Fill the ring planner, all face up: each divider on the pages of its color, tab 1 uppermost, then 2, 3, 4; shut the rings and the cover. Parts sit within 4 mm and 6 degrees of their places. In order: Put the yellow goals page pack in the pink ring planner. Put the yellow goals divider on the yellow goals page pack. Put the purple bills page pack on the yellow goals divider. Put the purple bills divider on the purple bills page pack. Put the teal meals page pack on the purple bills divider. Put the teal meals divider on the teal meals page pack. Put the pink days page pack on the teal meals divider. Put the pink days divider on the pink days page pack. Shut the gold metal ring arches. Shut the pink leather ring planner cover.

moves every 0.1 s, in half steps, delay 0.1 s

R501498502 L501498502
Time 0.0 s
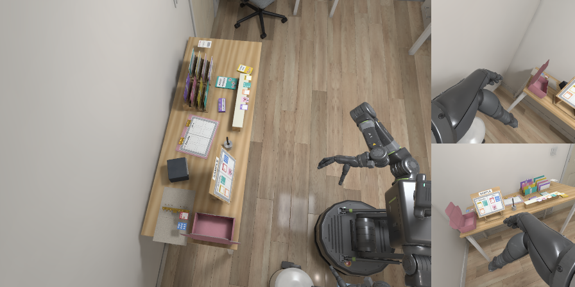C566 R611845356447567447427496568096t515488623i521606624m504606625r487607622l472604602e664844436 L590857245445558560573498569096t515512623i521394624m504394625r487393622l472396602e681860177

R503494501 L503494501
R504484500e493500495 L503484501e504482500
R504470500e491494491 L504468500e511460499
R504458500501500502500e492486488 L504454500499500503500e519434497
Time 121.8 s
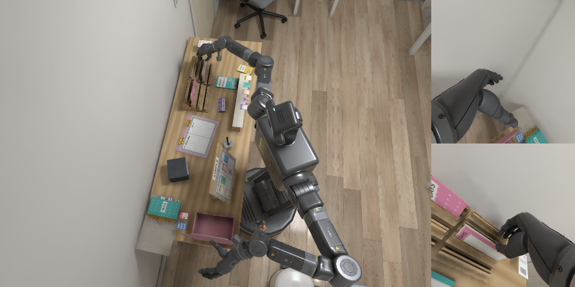C566 R454886568481597513403479511018t515531625i521564625m505563625r487564622l472566610e542835508 L470810264424558530535498594096t515512623i521394624m504394625r487393622l472396602e590789250

R499534498
R499532498
R499530498
R498526496t500504500i500497500m499498500r500497500l500496500
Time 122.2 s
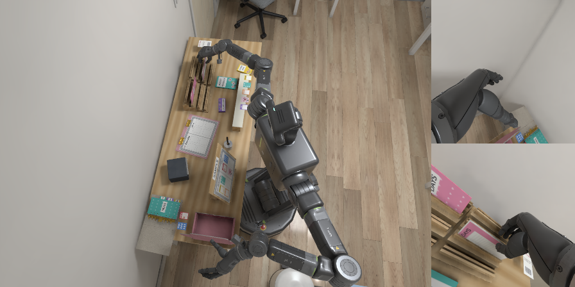C566 R454893567480597513403479511018t515531625i521564625m505563625r487564622l472566610e541839508 L470810264424558530535498594096t515512623i521394624m504394625r487393622l472396602e590789250

R498518496t500506500i500495500m499495500r500495500l500494500
R499508498t500506500i500495500r500495500l500494500
Rt500506500i500495500m500495500r500495500l500494500
Rt500505500i500495500m500495500r500495500l500494500
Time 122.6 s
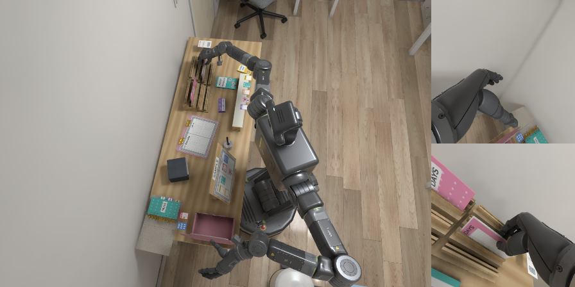C566 R454896568480597513403479511008t515536625i521559625m504559625r487559622l472560610e540841507 L470810264424558530535498594096t515512623i521394624m504394625r487393622l472396602e590789250

Rt500505500i500495500m500495500r500495500l500494500
Rt500505500i499494500m500495500r500495500
Rt501509497i499496498m501498499r500498499l501497500
R498494496t503524489i499489495m501495497r501496498
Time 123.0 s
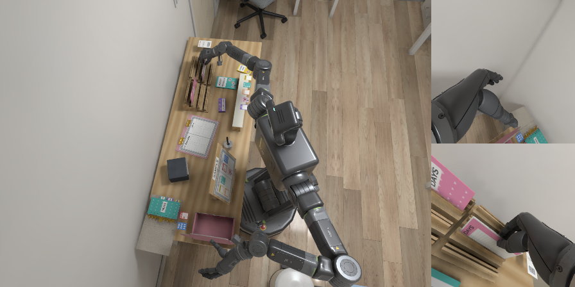C566 R454896568480597513403479511000t515539626i521554626m503554626r487554622l472553610e540841507 L470810264424558530535498594096t515512623i521394624m504394625r487393622l472396602e590789250

R499474498t505537479i499483491m501492495r501494497
R499450498t506539477i498480490m501490494
R499436498t505538478m501489494l500499499
R498440496
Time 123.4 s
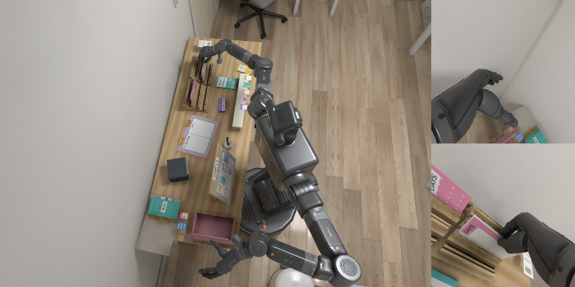C566 R454891568480597513403479511000t516542624i522554625m505554625r487554622l473552610e541839507 L470810265424558530535498594096t515512623i521394624m504394625r487393622l472396602e590789250

R498460496i497478489
Rm499490495
hold
hold
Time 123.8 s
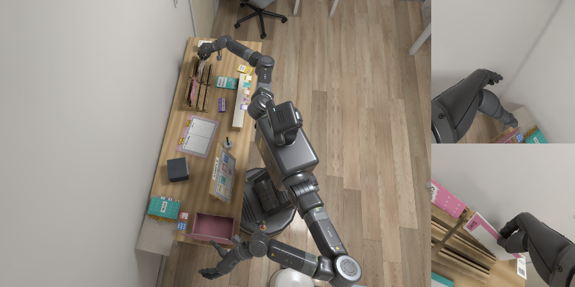C566 R454884567480597513403479511000t516543624i520555626m504553624r488551620l473551609e543835508 L470810264424558530535498594096t515512623i521394624m504394625r487393622l472396602e590789250

R496486473497502499500
R493470445495504498500
R490460411489506496500i499477488r500499500
R489460392487506495500e548458499
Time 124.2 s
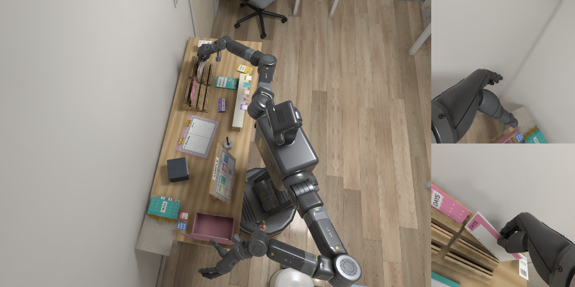C566 R453880559482598510403480514000t516543624i520555626m504553624r488551621l473551609e549831508 L470810265424558530535498594096t515512623i521394624m504394625r487393622l472396602e590789250

R484462381486506494500e541456498
R483464379484508495500t503537478r501497499e530458498
R480466378484510495500e521464498
R482470377483510493500
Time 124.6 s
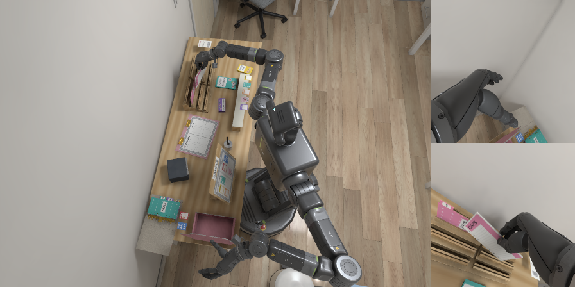C566 R451874538485599502403485519000t516543624i522555625m504553624r488551621l473551609e554824508 L470810264424558530535498594096t515512623i521394624m504394625r487393622l472396602e590789250

R482472377483510493500
R479472376481510494500
R479476376481510494500e485492505
R477478375481512494500
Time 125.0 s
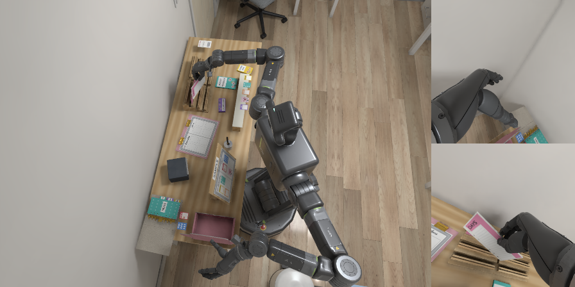C566 R448869514489599493404492527000t516543624i522555625m504553624r488551621l473551609e555818509 L470810264424558530535498594096t515512623i521394624m504394625r487393622l472396602e590789250

R476482378482512491500
R474486379482512491500
R471490376481514489500e434498515
R470496379480516490500e426504512
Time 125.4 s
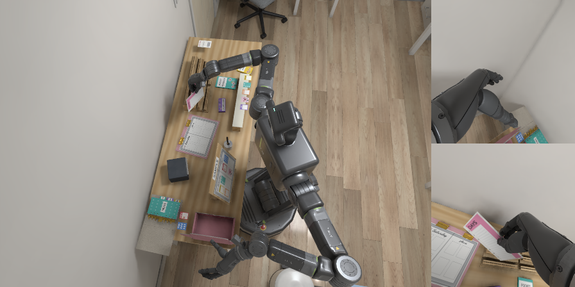C566 R445866490494598482406501535000t516543624i522555625m504553624r488551621l473551609e548817511 L470810264424558530535498594096t515512623i521394624m504394625r487393622l472396602e590789250

R465502379479516488500e410500511
R463506380479518488500t502536479e398492506
R462514381480520486500e386490500
R458516383477522485500e379488490
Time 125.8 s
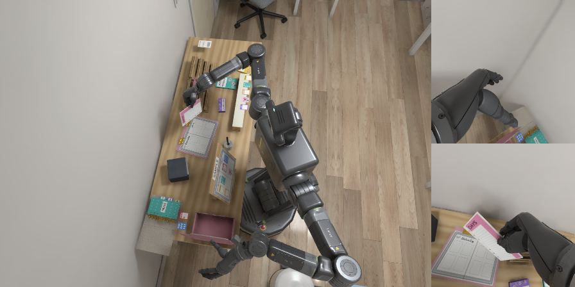C566 R439867466499595469412513545000t516543624i522555625m504553624r488551621l473551609e531817513 L470810264424558530535498594096t515512623i521394624m504394625r487393622l472396602e590790250

R456522388477524485500e375486481
R454524389476526483500
R453524387476526483500
R453520387474526484500
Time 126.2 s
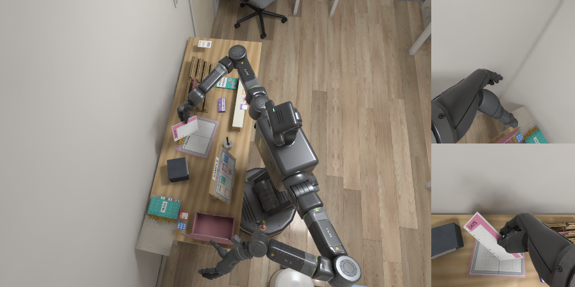C566 R431871444503589455422531555000t516543624i522555625m504553624r488551621l473551609e507814509 L470810264424558530535498594096t515512623i521394624m504394625r487393622l472396602e590790250

R457516385472528485500
R461512385472528485500e399490445
R465510383475528486500e407490437
R467512383475528486500e410494430
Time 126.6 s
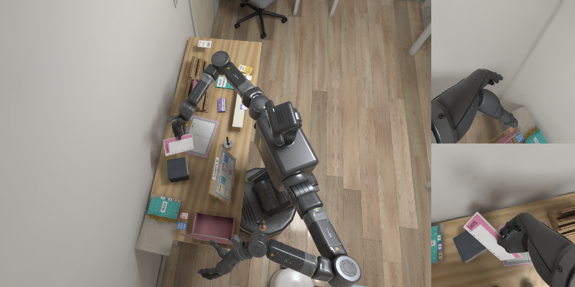C566 R423874420503579439437549561000t516543624i522555625m504553624r488551621l473551609e485812499 L470810264424558530535498594096t515512623i521394624m504394625r487393622l472396602e590790250

R468518384477526485500e416500425
R468526384477526485500
R467532387480524486500
R467538387481522485500
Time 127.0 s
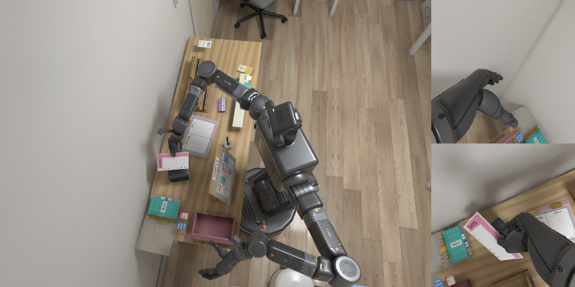C566 R416878397499569428454564562000t516543624i522555625m504553624r488551621l473551609e469812485 L470810264424558530535498594096t515512623i521394624m504394625r487393622l472396602e590790250

R469542391481520485500
R469548392482520482500
R469552392482520482500
R469554395483520484500e464540400
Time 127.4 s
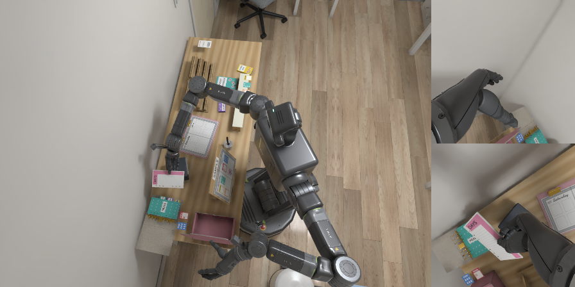C566 R410887375496560420471576559000t516543624i522555625m504553624r488551621l473551609e457818467 L470810264424558530535498594096t515512623i521394624m504394625r487393622l472396602e590790250

R469558397484520486500e472544398
R470560403484518486500e481550398
R476564414487516486500t501536479m501492496e491556404
R478562428488514488500e498550414
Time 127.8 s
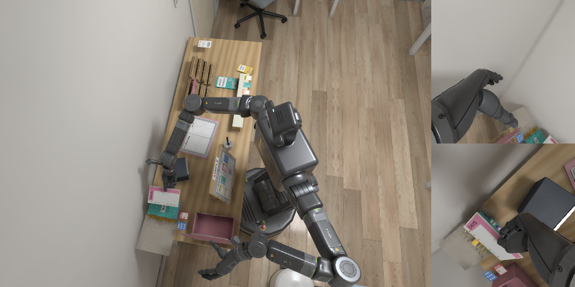C566 R404898354492552415487584553000t516543624i522555625m504553624r488551621l473551609e451827447 L470810264424558530535498594096t515512623i521394624m504394625r487393622l472396602e590789250

R485556452492510493500
R491544473496506495500
R496524491
hold
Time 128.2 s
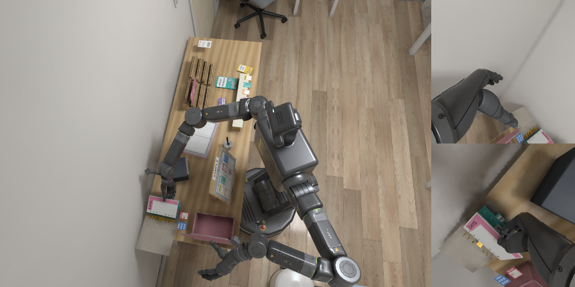C566 R401909344489549413495587550000t516543624i522555625m504553625r488551621l473551609e452835433 L470810264424558530535498594096t515512623i521394624m504394625r487393622l472396602e590790250

hold
hold
hold
hold
hold
